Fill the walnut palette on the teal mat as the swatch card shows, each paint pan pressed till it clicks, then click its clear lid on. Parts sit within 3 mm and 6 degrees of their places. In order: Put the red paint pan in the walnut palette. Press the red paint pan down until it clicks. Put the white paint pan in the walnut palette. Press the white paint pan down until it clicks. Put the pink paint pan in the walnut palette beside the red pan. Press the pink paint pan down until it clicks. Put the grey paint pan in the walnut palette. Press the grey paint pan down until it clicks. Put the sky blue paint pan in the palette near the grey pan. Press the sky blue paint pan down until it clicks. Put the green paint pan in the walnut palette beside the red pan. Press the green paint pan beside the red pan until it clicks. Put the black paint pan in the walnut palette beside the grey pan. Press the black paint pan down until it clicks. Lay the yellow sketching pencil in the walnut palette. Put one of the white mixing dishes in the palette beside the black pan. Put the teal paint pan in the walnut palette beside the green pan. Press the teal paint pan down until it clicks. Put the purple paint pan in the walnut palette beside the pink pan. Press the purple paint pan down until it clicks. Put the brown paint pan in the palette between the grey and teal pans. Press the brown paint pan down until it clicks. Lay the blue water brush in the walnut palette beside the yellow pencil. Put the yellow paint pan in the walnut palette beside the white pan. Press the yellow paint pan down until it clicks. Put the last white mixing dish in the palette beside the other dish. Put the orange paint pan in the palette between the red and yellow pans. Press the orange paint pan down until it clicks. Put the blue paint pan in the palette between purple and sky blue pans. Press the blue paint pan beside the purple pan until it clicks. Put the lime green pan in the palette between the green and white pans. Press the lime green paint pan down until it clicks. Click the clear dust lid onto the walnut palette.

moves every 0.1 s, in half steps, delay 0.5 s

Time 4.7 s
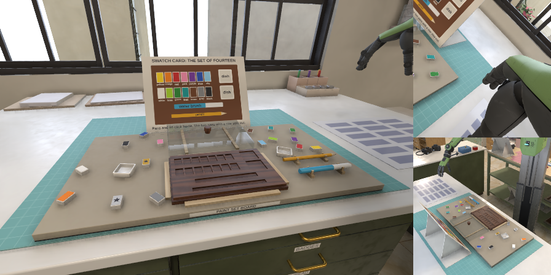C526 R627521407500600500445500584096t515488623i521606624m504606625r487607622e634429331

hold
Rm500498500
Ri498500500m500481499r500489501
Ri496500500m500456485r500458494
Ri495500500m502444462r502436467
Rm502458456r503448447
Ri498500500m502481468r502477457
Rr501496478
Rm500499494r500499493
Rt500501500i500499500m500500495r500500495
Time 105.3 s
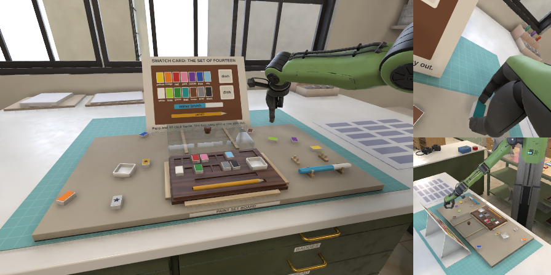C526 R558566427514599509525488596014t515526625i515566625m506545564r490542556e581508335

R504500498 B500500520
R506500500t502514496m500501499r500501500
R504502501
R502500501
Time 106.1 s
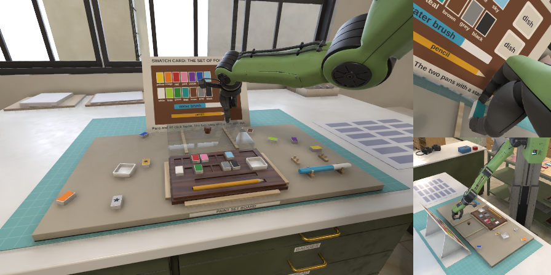C526 R517566425512599511504488599014t515526624i515566625m506545563r490542556e559508340

R484498457499496502500
R468496415496492502500
R462498387495490503500
R464498388493490505500
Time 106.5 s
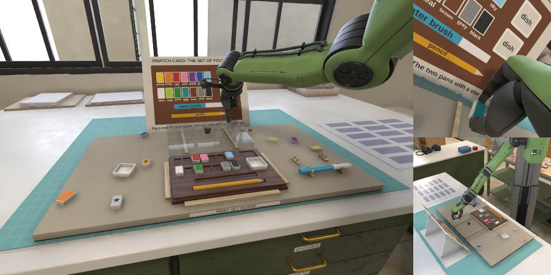C526 R518566425512599511505488599015t516527624i515566625m506546563r490543556e560508340

R465502386492490506500
R465504389489490507500
R467504388488490508500
R468504386489490509500
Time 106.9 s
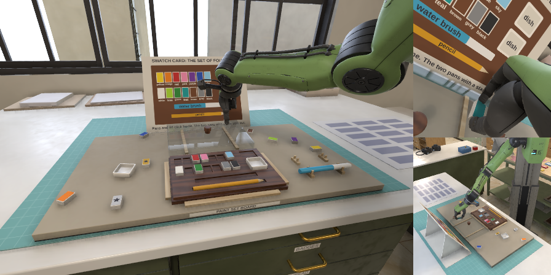C526 R515566417511599511502489599015t516527624i515566625m506546563r490543556e564510337

R469504385488490511500
R472506387487488512500
R475518397487488512500
R477526412487490512500
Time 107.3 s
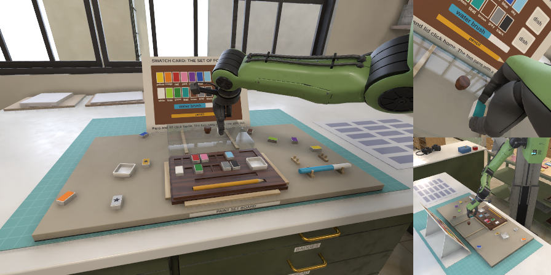C526 R509565395506600507495493600015t516527624i515566625m506546563r490543556e571515328

R483522446491494508500
R493510478
hold
hold
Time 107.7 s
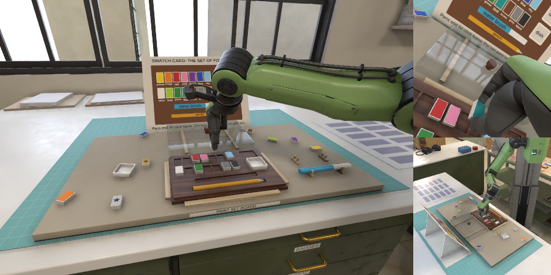C526 R503566372499600499488501599015t516527624i515566625m506546563r490543556e576520318

hold
hold
R498500499
R497500500
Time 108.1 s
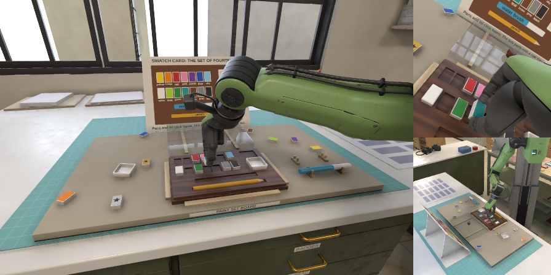C526 R500569360493600493483506598015t516527624i515566625m506546563r490543556e577523311

hold
hold
hold
R500508497500498500500
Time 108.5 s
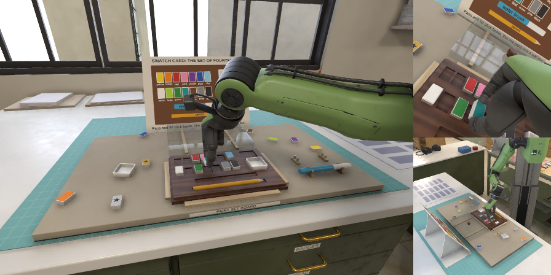C526 R500569360493600493483506598015t516527624i515566625m506546563r490543556e577523311

R501518496499498502500
R501522496499498502500
R501516498
R500508503
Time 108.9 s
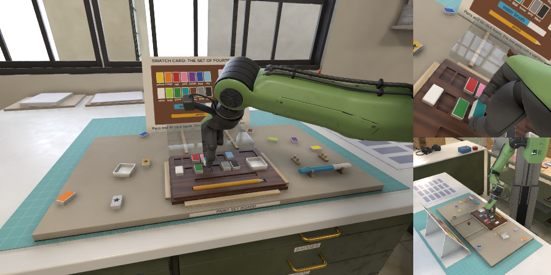C526 R499569360493599493483506598015t516527624i515566625m506546563r490543556e576523311

R502504504
R502502507
R503500505
hold
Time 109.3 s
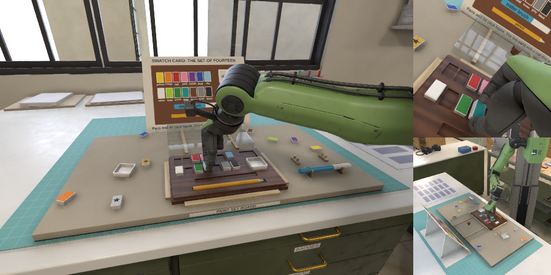C526 R499573359493599492481507598015t516527624i515566625m506546563r490543556e577524310

R502500501500500500500
hold
hold
Rt500510498i501491498
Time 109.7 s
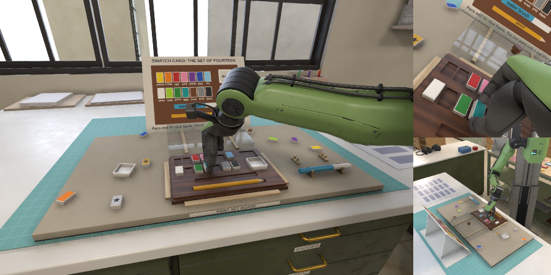C526 R500574360493599492482506598015t516526624i515566625m506546563r490543556e577524310

Rt500503499i500497499
Rt500499500i500501500
Rt500498500i500502500
Rt500497500i500504500
hold
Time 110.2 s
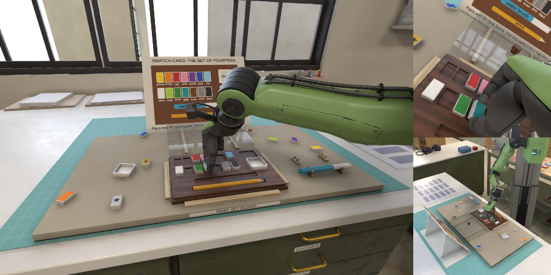C526 R500574360493599492482506598015t516526624i515566625m506546563r490543556e577524310

Rt500498500
Rm500499502r500499502
R500496500i500501500
R500486500501500498500i500502500
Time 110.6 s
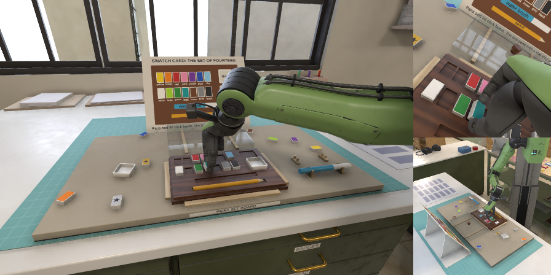C526 R500574360493599492482506598018t516524624i515567625m506546563r490543556e577524310

R498476496i500501500
R501478472498502506500m500500504r500499503
R503488450495504512500t499500500m500500506r500499505
R505502457494502510500m500499507r500499506
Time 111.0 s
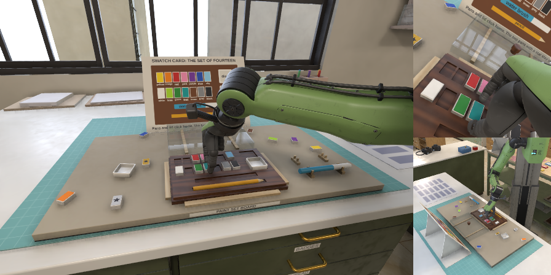C526 R500574360493599492482506598021t516522624i515570625m506546563r490543556e577524310

R503512481i500501500m500499505r500499505
R500524500m500500502
R500528506m500500502
R502522504r500500501
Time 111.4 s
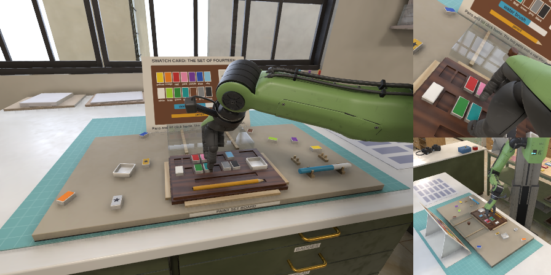C526 R500570359492599493482506598022t516522624i515571625m506544565r490542558e578523310

R503516500498500499500
R501494496i499504502
R501474496500502497500i499505502
R498472499
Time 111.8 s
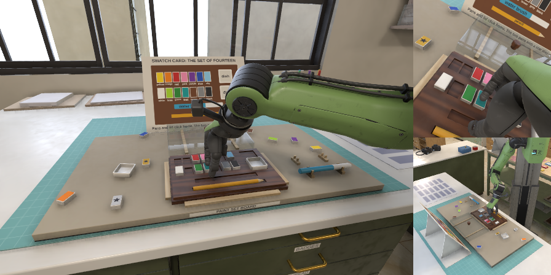C526 R500572353487599490483508598021t515521624i515571625m506543572r490540565e581523307

Ri500499500
R498496496
hold
R505498504500500500500t500498500i500501500
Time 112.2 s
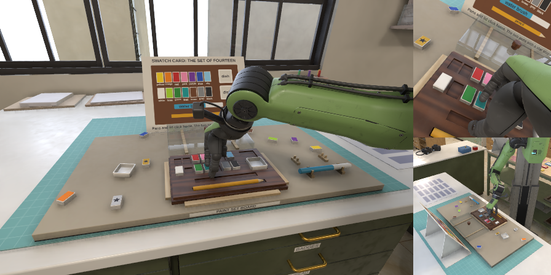C526 R501572354487599491483507598021t515521624i516571625m506543574r490540566e581523307

R536494525507506504500
R569490548513512509500
R589490562516514506500
R591496566513512500500
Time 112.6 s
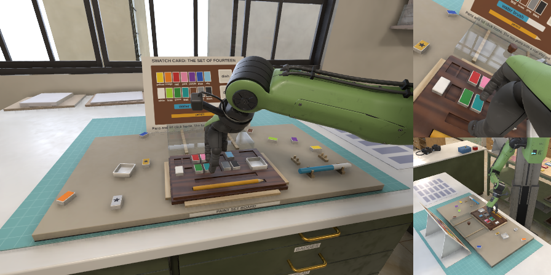C526 R501568353487599491483507598022t515521624i515573626m506543574r490540566e581523308

R589502568511510496500
R588506569510510495500
R589506571508510494500
R589508571508510494500
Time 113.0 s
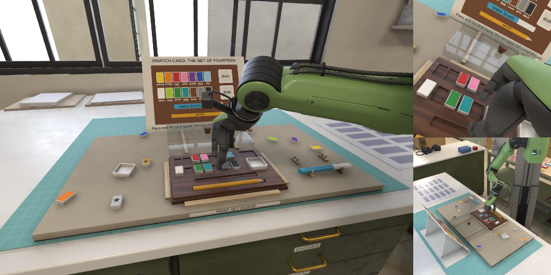C526 R507567358485599497487501599024t515520624i515574626m506543574r490540566e589517313

R591510569506510492500
R591510566505512494500
R592510565505512494500
R593510566502510494500
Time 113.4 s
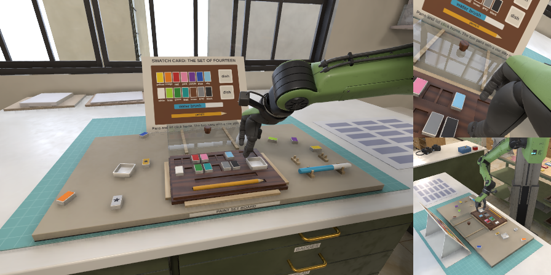C526 R526567372486599506495493600024t515520624i515574626m506543574r490540566e603499326

R593510563503510497500
R593508561500510500500
R584514553496510507500
R569520543493508515500
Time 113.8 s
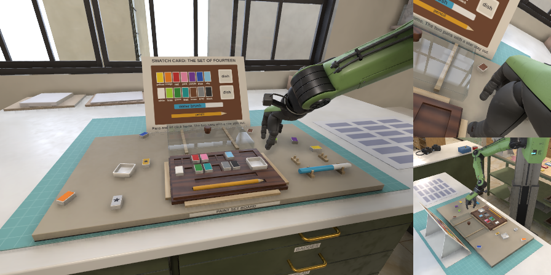C526 R544569387491599511502489599024t515520624i515574626m506543574r490540566e606483335

R545526525493508520500
R521528510494506519500
R506518502497504513500
R500508500
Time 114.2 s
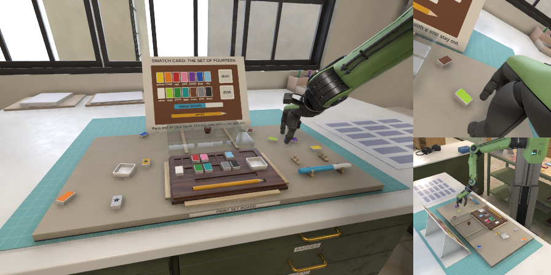C526 R564572400493599513509488599024t515520624i515574626m506543574r490540566e606473341

hold
hold
Rt500505500i500494500
Ri500493500
